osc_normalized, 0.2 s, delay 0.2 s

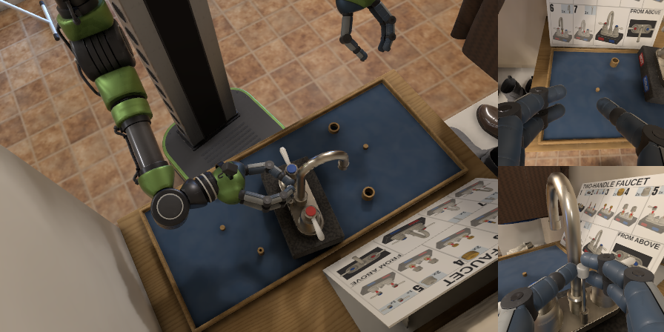R 591 -137 159, 71 70 -13, 71 -71 6, 5, tips 0 -12 145, 12 8 146, -12 12 146. L 491 203 209, 74 -21 -64, -28 -96 0, 33, tips 0 26 146, 12 -24 147, -12 -24 146. Base. Camera 833 -324 914, -40 19 -90, 63 76 -12

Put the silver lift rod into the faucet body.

[-0.001, 0.000, -0.063, 0.000, 0.000, 0.000, 1.00, 0.000, 0.000, 0.000, 0.000, 0.000, 0.000, 0.000, 0.000, 0.000, 0.000, 0.000, 0.000, 0.000, 0.000, 0.000, 0.47, 0.000, 0.000, 0.000, 0.000, 0.000, 0.000, 0.000, 0.000, 0.000, 0.000, 0.000, 0.000]
